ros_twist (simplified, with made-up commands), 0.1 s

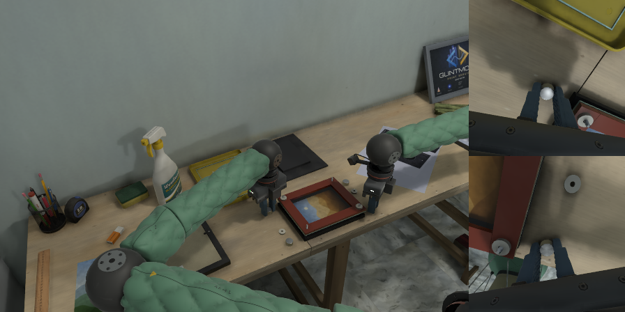R 549 -91 16, -1 0 -100, 51 -86 0, 20. L 694 187 15, 0 0 -100, 18 -98 0, 20. Camera -35 563 844, 75 -29 -60, -42 -90 -9

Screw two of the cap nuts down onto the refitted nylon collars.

right_twist: {linear: {x: 0.002, y: -0.002, z: 0.076}, angular: {x: 0.00, y: 0.01, z: 0.42}}
right_gripper: {position: 0.000}
left_twist: {linear: {x: -0.001, y: 0.002, z: 0.074}, angular: {x: 0.00, y: 0.00, z: 0.33}}
left_gripper: {position: 0.000}
